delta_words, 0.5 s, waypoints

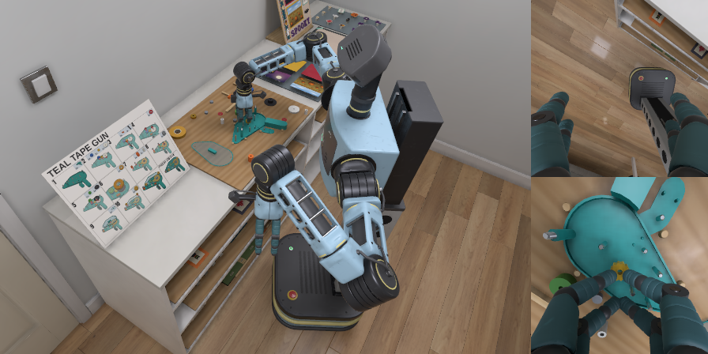R -35 1017 1229, 0 100 0, 23 0 -97, 5, tips 19 -10 130, 19 11 130, -19 6 130, -19 -6 130. L 46 767 518, 0 100 0, 2 0 100, 112, tips 19 66 131, 19 -66 131, -19 -66 131, -19 66 131. Base. Camera 1064, 4 75 66, 100 -6 0

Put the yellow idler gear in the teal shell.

R left 1 down 1 near 1 tipaway 0 close 5t500508496i500487494m500486493r500514493 L right 0 B500500500
